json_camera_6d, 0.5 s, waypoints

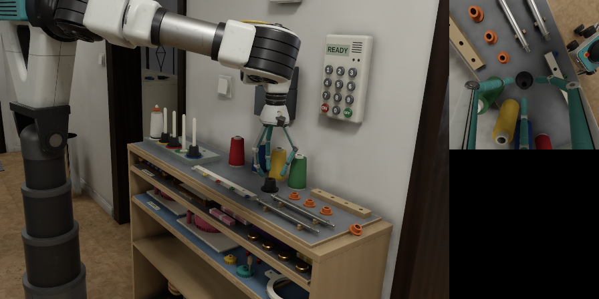R 140 64 1243, -3 96 28, -92 -14 38, 55, tips 0 -34 199, 30 18 199, -28 16 200. Base. Camera 477, 3 -96 -28
{"arm": {"position": [0.140, 0.064, 1.243], "rotation": [-0.400, 0.248, -0.882, -0.916, -0.138, 0.377], "gripper": 0.055, "thumb": [0.000, -0.034, 0.199], "index": [0.030, 0.018, 0.199], "middle": [-0.028, 0.016, 0.200]}, "base": [0.000, 0.000, 0.000]}

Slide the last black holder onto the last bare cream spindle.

{"arm": {"position": [0.139, 0.098, 1.254], "rotation": [-0.400, 0.245, -0.883, -0.916, -0.141, 0.376], "gripper": 0.037, "thumb": [0.000, -0.024, 0.199], "index": [0.023, 0.013, 0.199], "middle": [-0.019, 0.011, 0.200]}, "base": [0.000, 0.000, 0.000]}
